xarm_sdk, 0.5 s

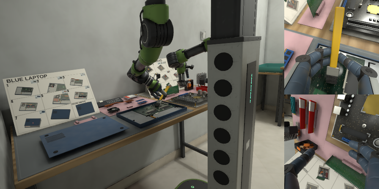R 291 -329 114, 3 -51 -86, -18 84 -50, 74, tips 0 -46 145, 12 45 147, -12 45 147. L 315 -70 57, 12 -66 -74, -99 -7 -10, 10, tips 0 20 144, 12 -7 146, -12 -7 145. Base. Camera -351 770 343, 68 -69 -24, -73 -68 -9
right.set_servo_cartesian([291.3, -329.3, 113.8, -149.8, -3.9, -170.0])
right.set_gripper_position(497)
right.move_thumb(0.0, -46.0, 145.4)
right.move_index(11.5, 44.9, 146.6)
right.move_middle(-11.5, 44.9, 146.6)
left.set_servo_cartesian([314.7, -69.9, 57.5, -172.2, -41.2, -91.0])
left.set_gripper_position(65)
left.move_thumb(0.0, 19.7, 144.0)
left.move_index(11.5, -7.1, 145.9)
left.move_middle(-11.5, -6.9, 145.2)
base.move(0.0, 0.0, 0.0)

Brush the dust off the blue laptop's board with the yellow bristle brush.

right.set_servo_cartesian([291.8, -329.8, 113.5, -149.8, -3.9, -170.0])
right.set_gripper_position(499)
right.move_thumb(0.0, -46.6, 145.5)
right.move_index(11.5, 45.2, 146.9)
right.move_middle(-11.5, 45.2, 146.9)
left.set_servo_cartesian([326.9, -95.0, 90.3, -172.2, -41.8, -91.0])
left.set_gripper_position(0)
left.move_thumb(0.0, -8.1, 130.2)
left.move_index(11.5, 16.3, 132.3)
left.move_middle(-11.5, 12.4, 135.8)
base.move(0.1, 0.0, 0.0)
